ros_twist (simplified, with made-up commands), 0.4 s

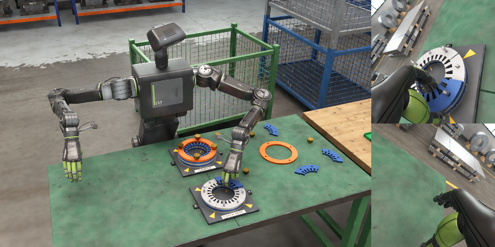R 334 -483 169, 0 1 -100, 99 -17 0, 96, tips 15 -12 123, 21 106 124, 4 106 125, -13 107 122, -28 104 102. L 508 158 61, 4 1 -100, -71 71 -2, 43, tips 14 -14 124, 24 -72 125, 7 -72 125, -11 -43 56, -22 -42 51. Base. Camera 1718 -463 1217, -80 28 -53, 33 94 -1

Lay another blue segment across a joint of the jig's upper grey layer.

right_twist: {linear: {x: 0.000, y: 0.000, z: 0.000}, angular: {x: 0.00, y: 0.00, z: 0.00}}
right_gripper: {position: 0.096}
right_thumb: {thumb_x: 0.000, thumb_y: 0.000, thumb_z: 0.000}
right_index: {index_x: 0.000, index_y: 0.000, index_z: 0.000}
right_middle: {middle_x: 0.000, middle_y: 0.000, middle_z: 0.000}
right_ring: {ring_x: 0.000, ring_y: 0.000, ring_z: 0.000}
right_little: {little_x: 0.000, little_y: 0.000, little_z: 0.000}
left_twist: {linear: {x: 0.000, y: 0.000, z: 0.000}, angular: {x: 0.00, y: 0.00, z: 0.00}}
left_gripper: {position: 0.055}
left_thumb: {thumb_x: -0.003, thumb_y: 0.065, thumb_z: 0.008}
left_index: {index_x: 0.002, index_y: -0.044, index_z: 0.005}
left_middle: {middle_x: 0.002, middle_y: -0.044, middle_z: 0.009}
left_ring: {ring_x: 0.000, ring_y: 0.000, ring_z: 0.000}
left_little: {little_x: 0.000, little_y: 0.000, little_z: 0.000}
cmd_vel: {linear: {x: 0.000, y: 0.000}, angular: {z: 0.000}}
